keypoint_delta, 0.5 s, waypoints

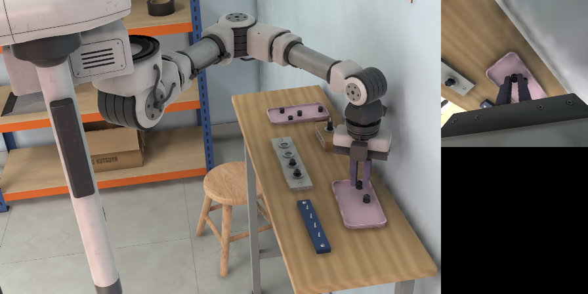R 250 739 1029, 1 100 -1, 93 -1 -38, 14. Base. Camera 1579, -4 52 85, 100 7 0

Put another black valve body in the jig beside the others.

R452457556506500505493501499 B500500500
